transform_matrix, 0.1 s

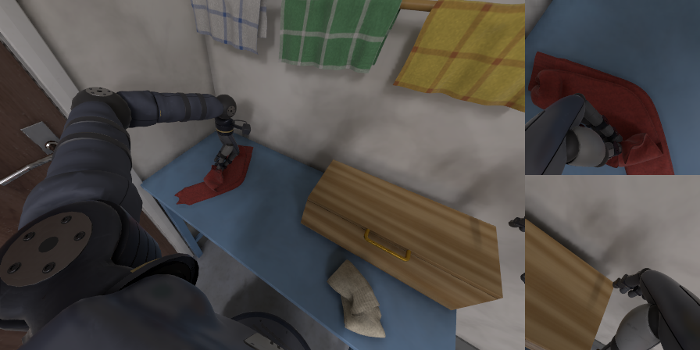R 500 -259 233, 0 0 -100, 100 0 0, 96, tips 15 -12 123, 21 106 124, 4 106 125, -13 107 122, -28 104 102. L 447 465 57, -71 10 -69, -69 9 72, 0, tips 12 -41 125, 18 -51 126, 4 -52 126, -13 -47 121, -28 -49 110. Base. Head 35 48. Camera 115 45 586, 55 38 -74, 57 -82 0
right matrix: -0.001 1.000 0.000 0.500 1.000 0.001 0.000 -0.259 0.000 0.000 -1.000 0.233; gripper: 0.096; thumb: 0.015 -0.012 0.123; index: 0.021 0.106 0.124; middle: 0.004 0.106 0.125; ring: -0.013 0.107 0.122; little: -0.028 0.104 0.102
left matrix: -0.136 -0.688 -0.713 0.447 -0.991 0.093 0.099 0.465 -0.002 0.720 -0.694 0.057; gripper: 0.000; thumb: 0.012 -0.041 0.125; index: 0.018 -0.051 0.126; middle: 0.004 -0.052 0.126; ring: -0.013 -0.047 0.121; little: -0.028 -0.049 0.110
base: 0.000 0.000 0.000
head: 0.611 0.837

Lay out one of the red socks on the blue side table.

right matrix: -0.001 1.000 0.000 0.500 1.000 0.001 0.000 -0.260 0.000 0.000 -1.000 0.233
left matrix: -0.136 -0.679 -0.721 0.447 -0.991 0.092 0.101 0.464 -0.002 0.728 -0.685 0.055; thumb: 0.017 -0.064 0.116; index: 0.019 -0.036 0.120; middle: 0.005 -0.045 0.123; little: -0.028 -0.050 0.110
